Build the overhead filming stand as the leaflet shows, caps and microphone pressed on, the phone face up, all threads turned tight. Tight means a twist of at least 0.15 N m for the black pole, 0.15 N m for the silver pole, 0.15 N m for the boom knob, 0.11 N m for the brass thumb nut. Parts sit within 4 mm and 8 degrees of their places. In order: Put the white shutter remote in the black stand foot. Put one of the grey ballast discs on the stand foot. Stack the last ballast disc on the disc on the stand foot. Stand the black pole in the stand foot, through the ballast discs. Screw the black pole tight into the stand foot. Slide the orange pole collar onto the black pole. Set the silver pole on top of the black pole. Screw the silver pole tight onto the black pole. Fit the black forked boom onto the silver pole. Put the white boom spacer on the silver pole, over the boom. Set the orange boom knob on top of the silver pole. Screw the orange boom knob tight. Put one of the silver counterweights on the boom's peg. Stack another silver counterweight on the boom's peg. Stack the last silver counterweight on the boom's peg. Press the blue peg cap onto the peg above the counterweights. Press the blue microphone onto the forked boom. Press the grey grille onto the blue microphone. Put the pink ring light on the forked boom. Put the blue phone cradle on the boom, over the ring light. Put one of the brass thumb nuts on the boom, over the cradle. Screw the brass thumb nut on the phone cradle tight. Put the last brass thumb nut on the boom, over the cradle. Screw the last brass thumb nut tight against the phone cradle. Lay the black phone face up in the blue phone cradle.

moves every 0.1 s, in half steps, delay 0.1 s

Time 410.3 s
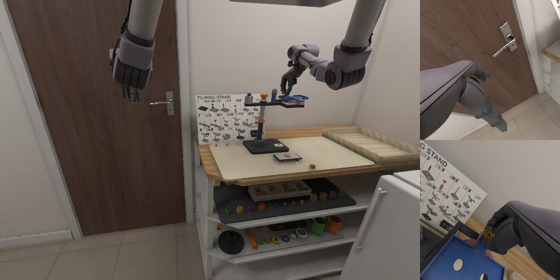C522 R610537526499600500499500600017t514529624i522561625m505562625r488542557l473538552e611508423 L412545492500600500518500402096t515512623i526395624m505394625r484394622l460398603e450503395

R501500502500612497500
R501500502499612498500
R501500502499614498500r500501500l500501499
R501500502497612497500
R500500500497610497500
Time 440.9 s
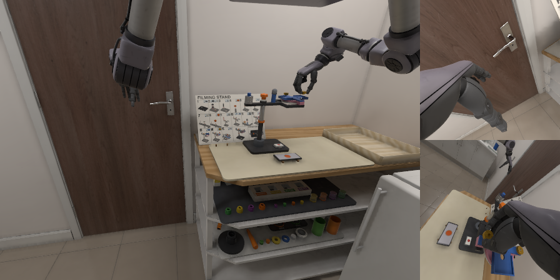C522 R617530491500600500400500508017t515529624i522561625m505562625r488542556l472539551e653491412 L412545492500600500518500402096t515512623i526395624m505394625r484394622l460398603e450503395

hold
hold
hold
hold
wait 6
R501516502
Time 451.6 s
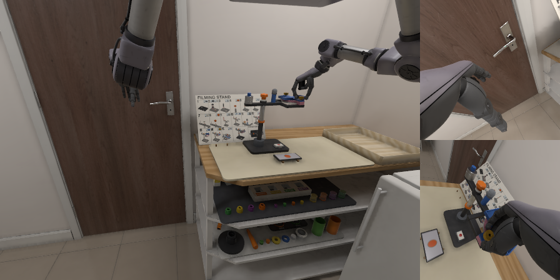C522 R617537492501600500416501554028t515525625i522568625m505568625r489540565l473538558e652494404 L412545492500600500518500402096t515512623i526395624m505394625r484394622l460398603e450503395

R500496500500392503500
R500496500498406501500
R497498500498440501500
R497498500
hold
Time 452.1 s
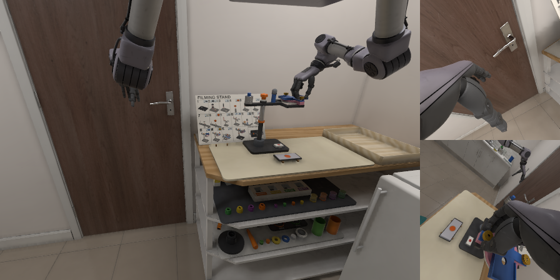C522 R616537492500600501402500482028t515525625i522568625m505568625r489540566l473538559e642496419 L412545492500600500518500402096t515512623i526395624m505394625r484394622l460398603e450503395

hold
Rt500503499i500499500m500499500
Rt500507499i500495500m500495500
Rt500506500
Rt500499500i500495500m500495500
Ri500495500m500495500
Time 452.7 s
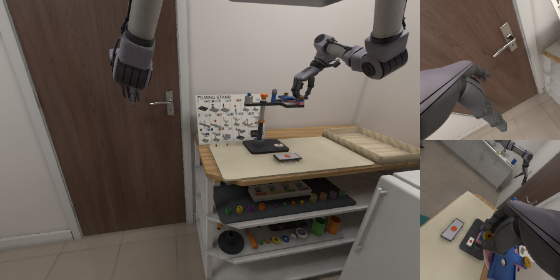C522 R617537492500600501402500482022t515528625i522565625m505564625r489540566l473538559e642496420 L412545492500600500518500402096t515512623i526395624m505394625r484394622l460398603e450503395

Ri500495500m500499500
Ri500495500m500501500
Rt500503499i500499499m500498499
Rt500509498i500497498m500495498r500501499l500500499
Ri500496498r500500497l500500497
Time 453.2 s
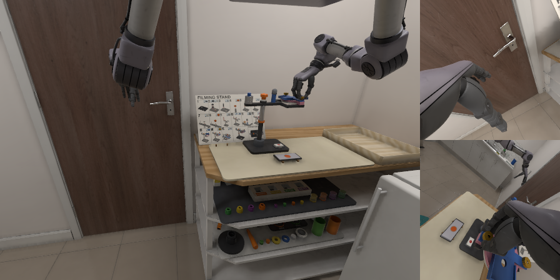C522 R616537492500600501402500482020t515526624i522561625m505562625r489540566l473538559e642496420 L412545492500600500518500402096t515512623i526395624m505394625r484394622l460398603e450503395

R501500502500506500500m500496499
R501500502500538500500t501508499m500495499r500500497
R501500502500574500500t501510498i500495499m500495498r500500497l500500498
R501500502500596500500m500494498l500500498
R500502503500606500500t501511497i499493498m500493497r500500497l500500498
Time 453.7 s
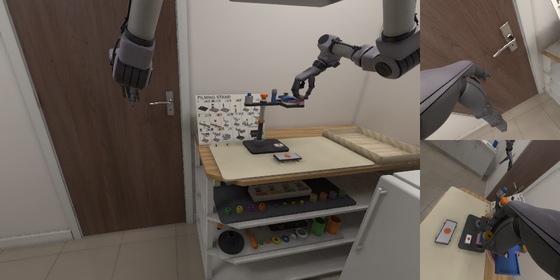C522 R616537492501600500404501528018t515529624i522561625m505562626r489540561l473538555e651494409 L412545492500600500518500402096t515512623i526395624m505394625r484394622l460398603e450503395

R498502501500610500500t501512497m500492497r500501497l500500498
R500500500503614500500i499492498l500501498
R501500502503614500500r500501498l500501498
R501500502502612499500r500501498l500501498
R501500502502614499500i499492497m500491496l500501498
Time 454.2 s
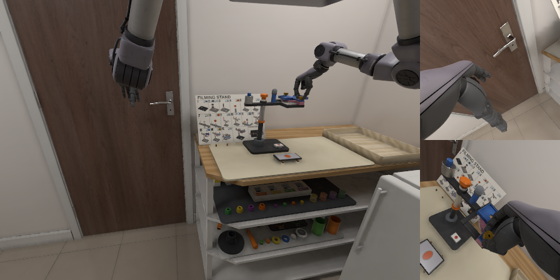C522 R616537493499600500471500596017t515529624i522560626m505562626r488541557l473539552e642504392 L412545492500600500518500402096t515512623i526395624m505394625r484394622l460398603e450503395

R503500500502614499500
R503502500500614497500r500501499l500501499
R503502500497614497500
R503500497497612497500
R503500497499612498500
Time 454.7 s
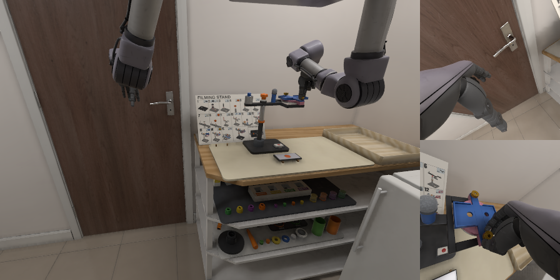C522 R616537493499600501559500581017t515528624i522560625m505561625r488543556l472540551e610516395 L412545492500600500518500402096t515512623i526395624m505394625r484394622l460398603e450503395

R500500497499606498500
R500500497499592498500
R500500497499558498500
hold
hold
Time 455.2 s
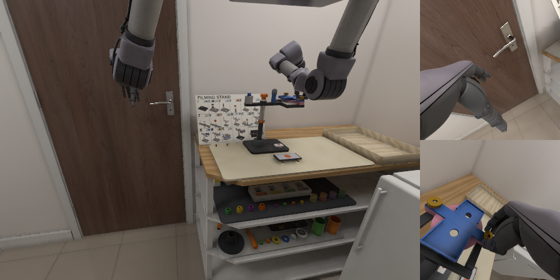C522 R617537493500600501598500518017t516528624i522560625m505561625r488543556l472540551e593514409 L412545492500600500518500402096t515512623i526395624m505394625r484394622l460398603e450503395

hold
Rt500510498i500495499m500494498
R499500498497492500500t500503499i500498499m500498499
R499500498497460500500t500499500i500501500m500501500
R499502498498424501500
R499502498500400500500t500499500i500501500m500501500
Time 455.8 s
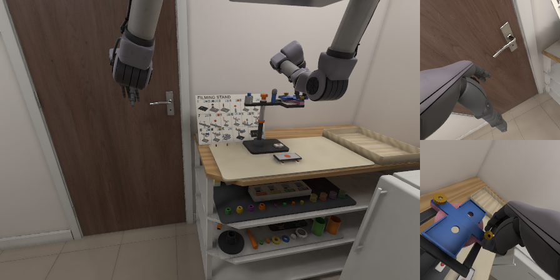C522 R617537493500600500590500544020t516527624i522562625m505562625r488543556l472540551e596515404 L412545492500600500518500402096t515512623i526395624m505394625r484394622l460398603e450503395

R498500501500392500500t500499500m500501500
R499500498501386502500t500497500i500502500m500503500
R499498498501384502500t500496500i500504500m500504500
R499498498501386502500i500503500m500503500
R497498500501384502500t500499500i500502500m500502500r500500501l500500501
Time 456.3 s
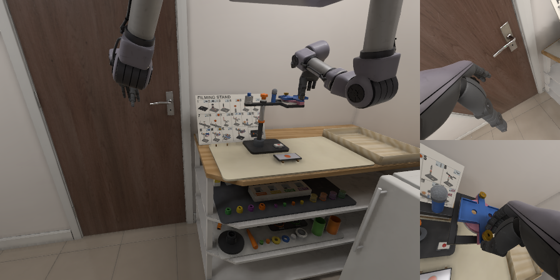C522 R617537493501600500513500599028t516523624i522566626m505566625r488543556l472540551e625513391 L412545492500600500518500402096t515512623i526395624m505394625r484394622l460398603e450503395

R499498498500384503500t500502500i500503500m500502500r500499505l500499504
R497498497500386503500r500497506l501498505
R499498498500388503500t499502500r500497507l501498506
R499498498500388503500r500499505
R500496500500386503500r500500504l500500503
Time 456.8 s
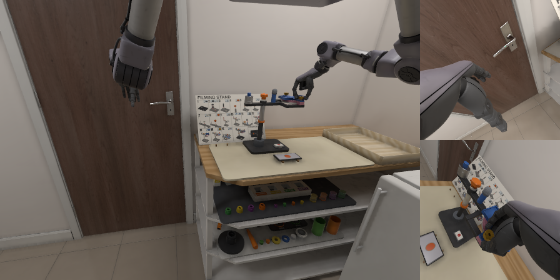C522 R617538492502600500422502562028t515525624i522568626m505568625r489540563l473538557e652495400 L412545492500600500518500402096t515512623i526395624m505394625r484394622l460398603e450503395

R500496500500388503500l500500502
R498496501500392503500
R497496500500404503500r500500501
R497496500500442503500
R499496498498476501500
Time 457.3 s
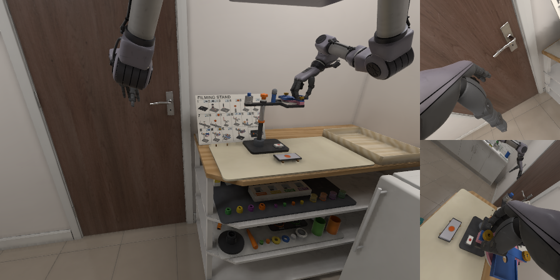C522 R616537492500600501401500487028t515525624i522569626m505568625r489540566l473538559e644496417 L412545492500600500518500402096t515512623i526395624m505394625r484394622l460398603e450503395

R500498500
hold
Rt500502500i500497500m500498500
Rt500505500i499494500m500495500
Rm500495500
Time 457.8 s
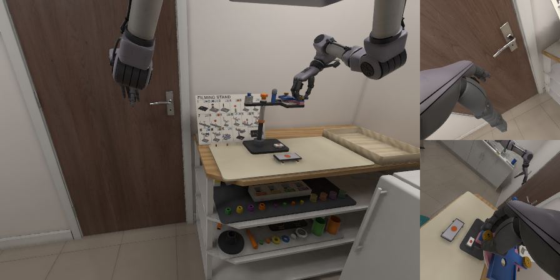C522 R617537492500600500402500482026t515526624i522567626m505567625r489540566l473538559e641496420 L412545492500600500518500402096t515512623i526395624m505394625r484394622l460398603e450503395

Rt500502500i499494500m500495500
Rt500499500i499494500m500495500
Ri500499500m500494500
Rt501506499i500497499m500499499
Rt501513497i500496498m500498498r500500498l500500498
Rt501516496i499493498m500496497r500500497
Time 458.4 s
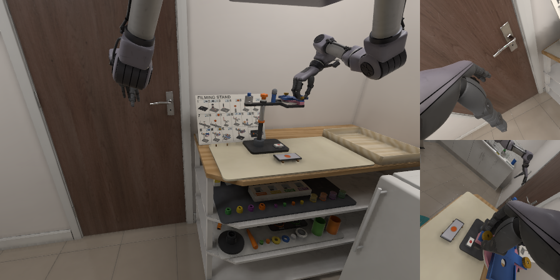C522 R616537492500600500402500482020t515526625i522562626m505561626r489540566l473538559e641496420 L412545492500600500518500402096t515512623i526395624m505394625r484394622l460398603e450503395

Rt501512497i500494498m500496498l500500497
R500500500500506500500i499493498m500495498r500500497
R500500500500538500500r500500497l500500498
R498500501500574500500t501512497l500500498
R500500500502596499500m500495498r500500497l500500498
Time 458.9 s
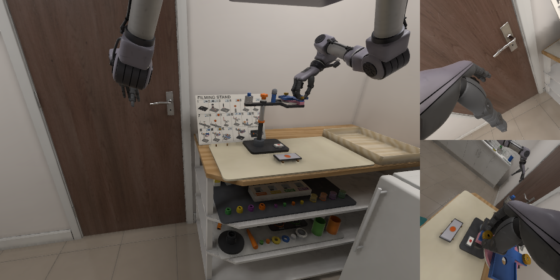C522 R616537492500600500400500494018t515529624i522561626m505562625r489540562l473538556e644496417 L412545492500600500518500402096t515512623i526395624m505394625r484394622l460398603e450503395

R498500501503608500500t502514497i499493498m500494498l500500498
R498500501501612502500t502515496i499492498r500501497l500501498
R498500501501612502500m500493498l500501498
R498500501503612500500i499491497m500493497r500501498l500501498
R500500503503614500500r500501498
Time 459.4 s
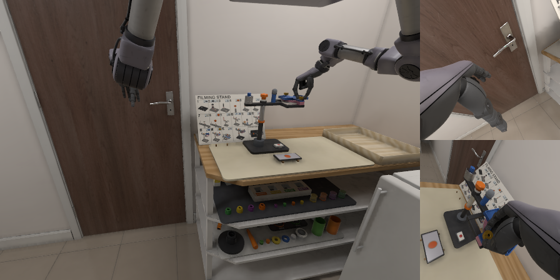C522 R616537492500600499436501577017t514529624i522561626m505562625r488541558l473538553e651497397 L412545492500600500518500402096t515512623i526395624m505394625r484394622l460398603e450503395

R500500503502614499500
R501500502500612497500i499492497r500501499l500501499
R501500502500612497500
R501500502499614498500
R501500502499614498500
